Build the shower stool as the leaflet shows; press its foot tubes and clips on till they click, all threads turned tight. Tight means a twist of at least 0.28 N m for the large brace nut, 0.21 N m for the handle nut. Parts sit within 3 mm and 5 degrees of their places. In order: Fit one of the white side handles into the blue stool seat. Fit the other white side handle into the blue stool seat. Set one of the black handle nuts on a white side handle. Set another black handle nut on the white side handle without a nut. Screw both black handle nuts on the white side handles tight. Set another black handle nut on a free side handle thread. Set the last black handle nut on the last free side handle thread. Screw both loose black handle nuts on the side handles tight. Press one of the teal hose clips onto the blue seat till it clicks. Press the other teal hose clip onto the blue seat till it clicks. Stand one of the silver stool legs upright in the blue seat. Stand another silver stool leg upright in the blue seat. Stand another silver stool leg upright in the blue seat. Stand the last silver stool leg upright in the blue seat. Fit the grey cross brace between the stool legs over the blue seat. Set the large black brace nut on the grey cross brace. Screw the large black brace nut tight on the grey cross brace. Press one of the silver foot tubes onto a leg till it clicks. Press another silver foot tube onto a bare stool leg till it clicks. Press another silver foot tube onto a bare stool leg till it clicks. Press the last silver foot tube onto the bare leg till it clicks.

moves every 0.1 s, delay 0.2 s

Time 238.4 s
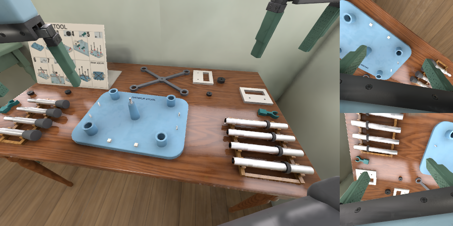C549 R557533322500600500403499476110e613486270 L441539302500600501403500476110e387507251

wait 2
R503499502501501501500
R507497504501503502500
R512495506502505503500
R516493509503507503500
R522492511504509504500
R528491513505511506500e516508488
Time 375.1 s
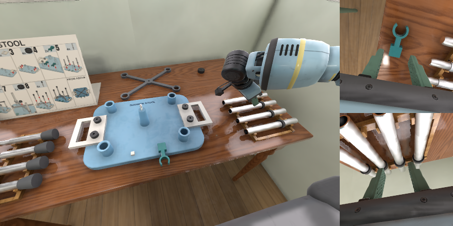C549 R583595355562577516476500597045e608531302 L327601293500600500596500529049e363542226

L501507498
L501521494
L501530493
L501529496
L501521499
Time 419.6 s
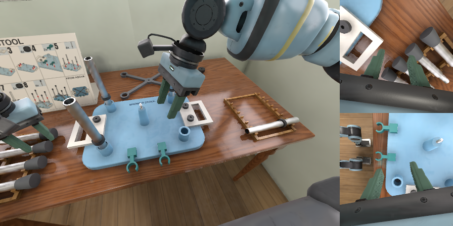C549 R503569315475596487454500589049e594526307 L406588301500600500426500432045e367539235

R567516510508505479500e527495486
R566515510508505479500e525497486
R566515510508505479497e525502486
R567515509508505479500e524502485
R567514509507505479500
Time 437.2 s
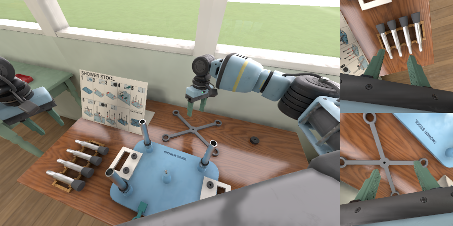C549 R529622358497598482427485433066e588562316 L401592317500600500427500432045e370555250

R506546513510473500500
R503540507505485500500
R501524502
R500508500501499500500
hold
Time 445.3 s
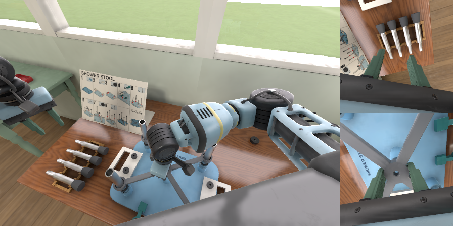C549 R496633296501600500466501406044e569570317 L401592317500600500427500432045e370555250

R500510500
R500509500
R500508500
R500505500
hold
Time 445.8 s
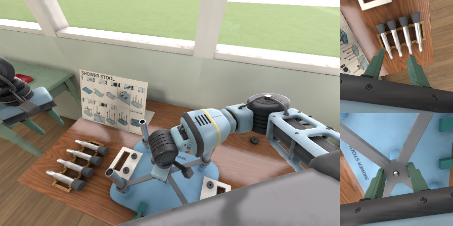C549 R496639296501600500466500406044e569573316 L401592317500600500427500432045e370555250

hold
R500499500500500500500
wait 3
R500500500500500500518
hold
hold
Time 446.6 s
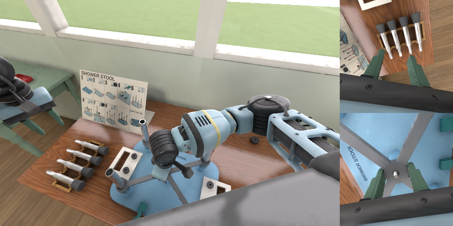C549 R496639296501600499466499406046e569574316 L401592317500600500427500432045e370555250

hold
R500499500
R502488502501499500500
R505473505
R517467516501497500500
R531470529500494499500
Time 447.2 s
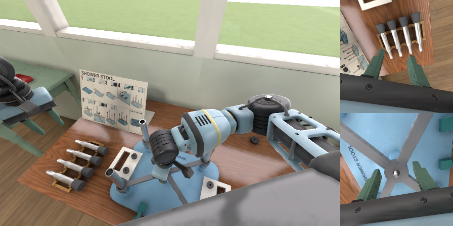C549 R496636297500600500466500406062e570571317 L401592317500600500427500432045e370555250

R539473538499493499500
R541474539499492500500
R542477539500492500500e545477490
R544479538500492500500e542478487
R547482536500492499500
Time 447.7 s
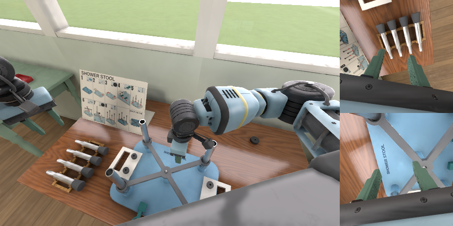C549 R514620314500600500478500403062e593558315 L401592317500600500427500432045e370555250

R549484534500491500503
R552488532500491500500
R553492530500491500500
R555497526500491499500
R557501523500491499500e530494475
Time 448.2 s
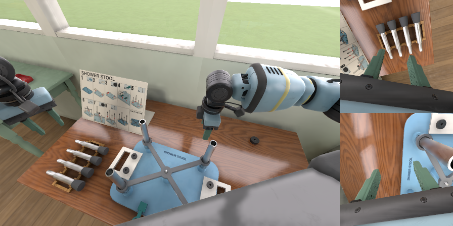C549 R539612332500600500493500400065e614552304 L401592317500600500427500432045e370556250

R558507519500491500500e528496474
R558513516500491500500e525500474
R558520511499491499500e522502475
R556523509500491499500e518501478
R554529505500492500500
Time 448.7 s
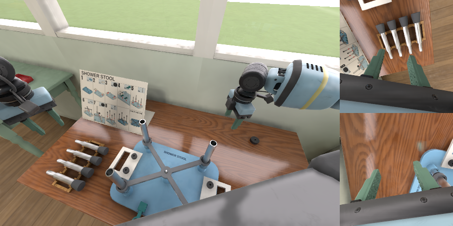C549 R570616344500600500510500400065e628551291 L401592317500600500427500432045e370555250

R553532503500492500500
R552533501500493500500
R551535500500493500500
R549536500500493500500
R547537500500493500500
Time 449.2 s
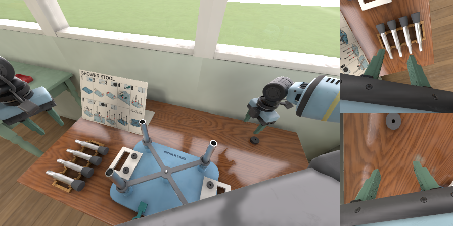C549 R598632346500600500524500403065e634553281 L401592317500600500427500432045e370555250

R534537500500495499500
R517534500501497499500
R505523500
hold
R500501500
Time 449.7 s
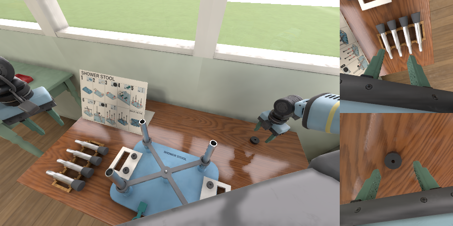C549 R616651346500600500532500405065e634558281 L401592317500600500427500432045e370555250

hold
R499501500
R497510503
R494523507e488509515
R495529506
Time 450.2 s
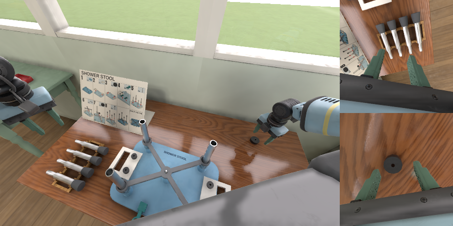C549 R616653347500600501532500405065e633559282 L401592317500600500427500432045e370555250

R498526504500500500500
R500517500
R500506500
hold
R500500500500500500460
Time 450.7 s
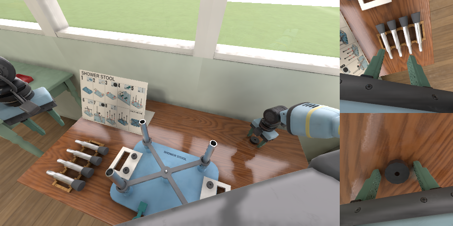C549 R614665348500600500532500405065e628564288 L401592318500600500427500432045e370556250

R500500500500500500460
R500500500500500500460
R500500500500500500460
R500500500500500500490
R500500500500500500490
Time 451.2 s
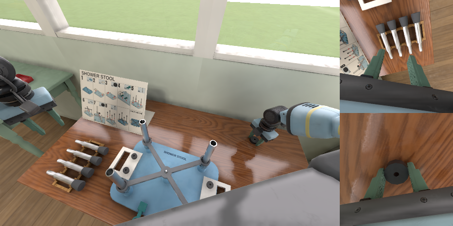C549 R614665348500600500532500405043e628564288 L401592318500600500427500432045e370556250

R500500500500500500490
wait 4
R494484500500497500500
R486468500500492500500
R471460500500485500500
R457461499499478500500
R449461499499473500500
R448461499499472500500
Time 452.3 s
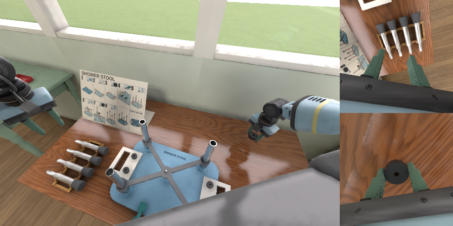C548 R603649348500600500551500414043e631559286 L401592318500600500427500432045e370556250

R447463498499472501500e492490513
R447465497499471501500
R445469494500470500500
R443473491500468500500
R442480487499466500500
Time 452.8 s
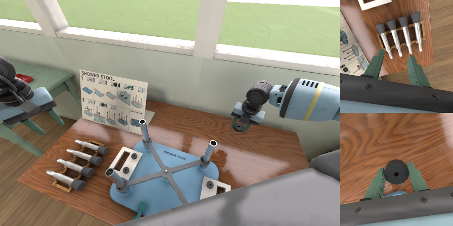C549 R574630346500600500588500453043e626554292 L401592317500600500427500432045e370556250

R440485484499465500500e475497525
R441491479499464500500e472497525
R441496475499463500500e470501524
R443500471500464500500e468503523
R445502468500464501500e465504522
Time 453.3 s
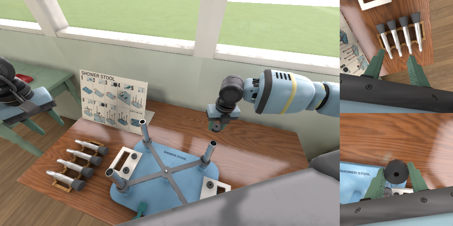C549 R543623336501600500598499518043e612554305 L401592318500600500427500432045e370555250

R447501466500464501500
R449501462499464500500
R451502458499465500500
R453502457500466500500
R454502456500466500500e450503513
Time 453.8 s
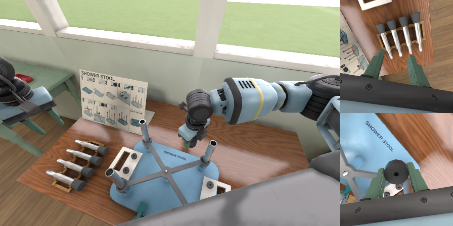C549 R515623316500600500566500575043e592556316 L401592317500600500427500432045e370555250

R457504456499467500500e449503510
R467511467499475500500
R480518479500485500500
R491513491500493501500
hold
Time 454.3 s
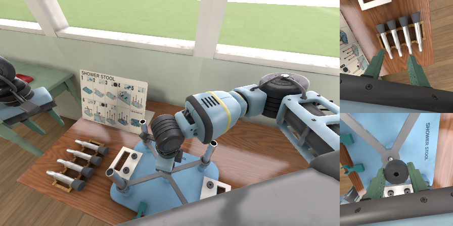C549 R497628297501600500521500598043e569560320 L401592317500600500427500432045e370556250

R500500500
hold
hold
R500502500
R500505499
R499506499
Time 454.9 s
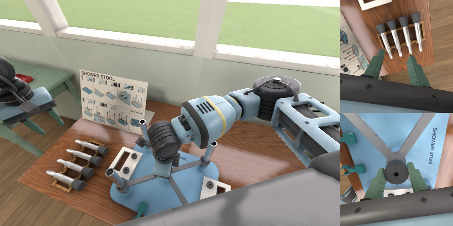C549 R496629296500600500520500598043e568561320 L401592317500600500427500432045e370555250

R499506500
R500505500
R500505500
R500506500
R500506500
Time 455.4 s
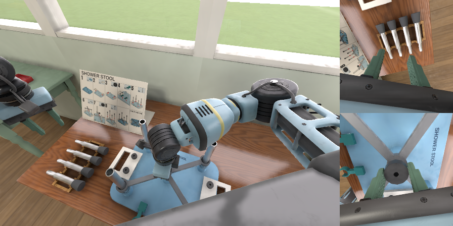C549 R496632296500600500520500598043e568563320 L401592317500600500427500432045e370555250

R500506499
R500504499
R500502498
hold
hold
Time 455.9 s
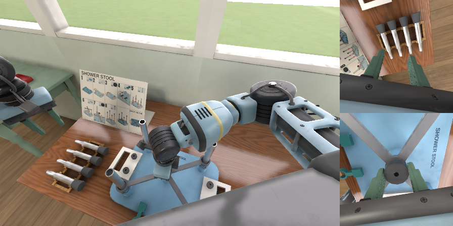C549 R496634296500600500520500598043e568564319 L401592317500600500427500432045e370555250

R500502498500523500500
R500502498500546501500
R500502498500556501500
R499502498500557501500e502514496
R499502497501557501500
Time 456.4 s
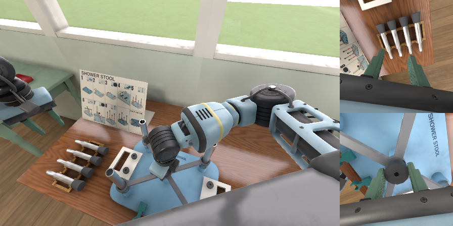C549 R496634296500600500567500575043e569568318 L401592317500600500427500432045e370556250

R499502497501557501500
R499502497501557501500
R499502497500557501500
R499502497500557501500e501515494
R499503497500557501500
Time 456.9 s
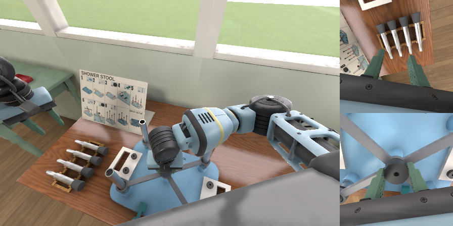C549 R496634296500600501598500480043e570576316 L401592317500600500427500432045e370555250

R499503497501557501500
R498503497501557501500
R498503497501557501500
R498503497501557502500
R499502497501557502500e502517490
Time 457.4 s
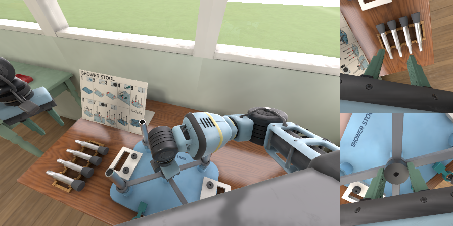C549 R496634296501600500532500405043e570584312 L401592317500600500427500432045e370555250

R499502497501556502500
R499502497501556501500
R499502497502557501500
R499503497502557501500
R499503497502557500500e497520486
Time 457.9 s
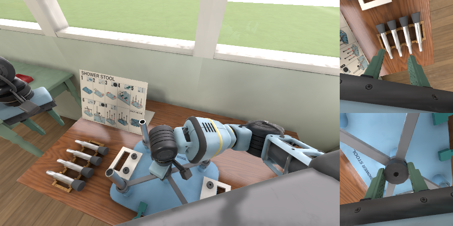C549 R496634296500600499435500424042e571593306 L401592317500600500427500432045e370556250

R499503497501557500500
R499503497501557500500
R500503496501557499500
R500503496500557499500e493520481
R500503496500557500500e495514486
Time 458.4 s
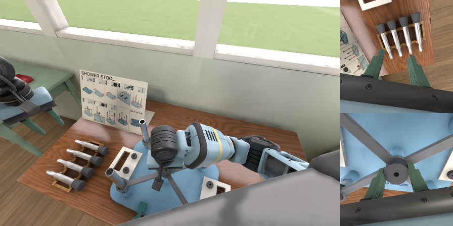C548 R496634297500600500402500518042e569604298 L401592317500600500427500432045e370556250

R500503496500553500500e497508492
R500503496500533500500e499504496
R500503496500513500500e500502498
hold
hold
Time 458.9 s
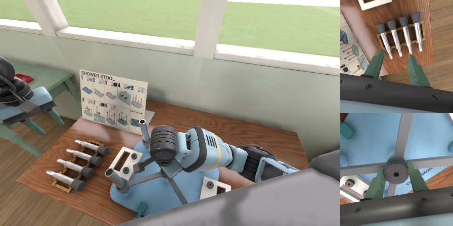C549 R496634297500600500438500578042e567607294 L401592317500600500427500432045e370555250

R500500500500500500500
hold
hold
hold
R500501498500499500510
R499503496500495500500e503493507
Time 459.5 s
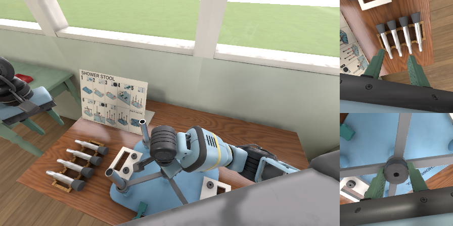C549 R496634297500600500438500578042e567607294 L401592317500600500427500432045e370555250

R499502497500476500500e509472527
R500500501500456500500e511450542
R501500502499447499500e508451536
R501500501498444499500
R500500500498443500500
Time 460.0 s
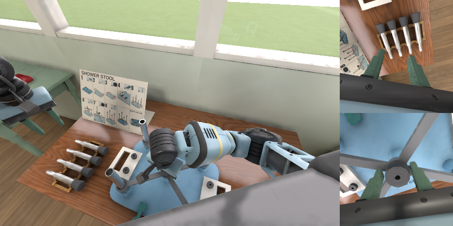C549 R495635296500600501406500535052e571592307 L401592317500600500427500432045e370555250

R500500500499444500500e500481511
R500500501499445499500
R500499501499444499500
R500499500499444500500
R500500500499444500500
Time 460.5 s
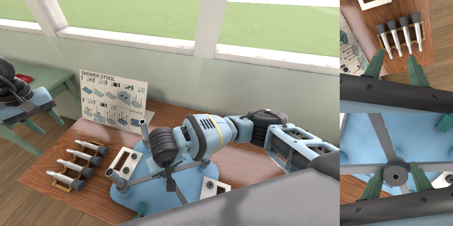C549 R495635296500600500422500437052e571582313 L401592317500600500427500432045e370555250

R500500500500446500500e498483508
R500500500500446499500e498488505
R500500500499446499500
R500500500499445499500
R500500501499444500500
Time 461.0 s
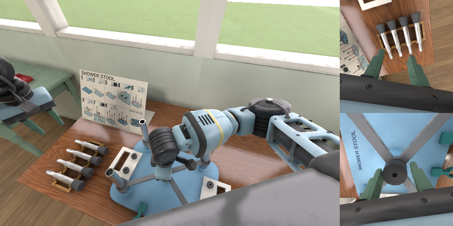C549 R496635296500600500512500401052e570575316 L401592318500600500427500432045e370555250

R500500501499443500500
R500500501500444499500
R500500500500444499500
R500500499499444500500e496484505
R500499500499444500500
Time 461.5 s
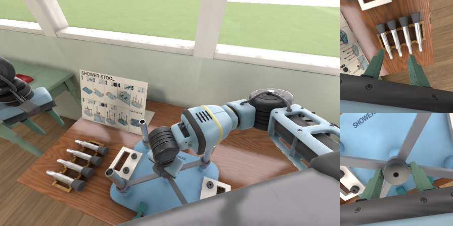C549 R496635296500600500591500460052e568568318 L401592317500600500427500432045e370555250

R500499500500444499500
R499499500500444499500
R500500500499445499500
R500500501499444500500
R500500500499444500500e496486502
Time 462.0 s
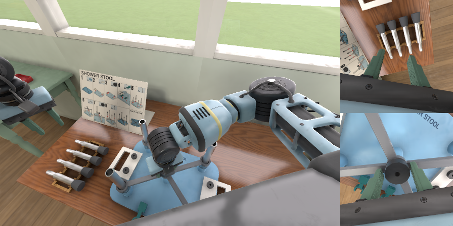C549 R496635296501600500582500558052e566561320 L401592317500600500427500432045e370555250

R500500500500446499500
R500500500500464499500
R500500500500488500460
R500500500500520501460
R500500500500545501460
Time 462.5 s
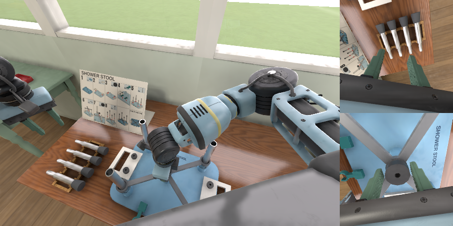C549 R496635296500600500523500597044e564556321 L401592317500600500427500432045e370555250

R500500498500558501490
R500500498500561501490e503512498
R500500498501561501490
R500500498501561501500
R499501498501561501500
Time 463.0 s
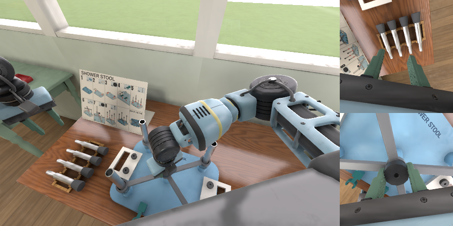C549 R496635296500600500593500537040e567561320 L401592317500600500427500432045e370555250

R499501498501562501500e503514496
R499501498501562501500
R499501498501561501500
R499501498502561501500
R499501498502561501500e502516495
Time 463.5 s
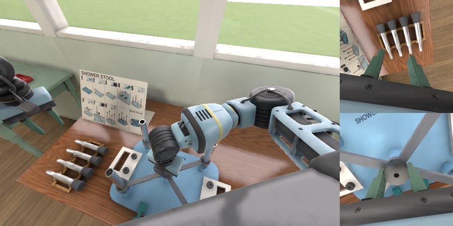C549 R496635296500600499574499433040e569570318 L401592317500600500427500432045e370555250

R499501498502561501500
R499501498502561501500
R499501498502561501500
R499501498502561501500e501516493
R499501498503561500500
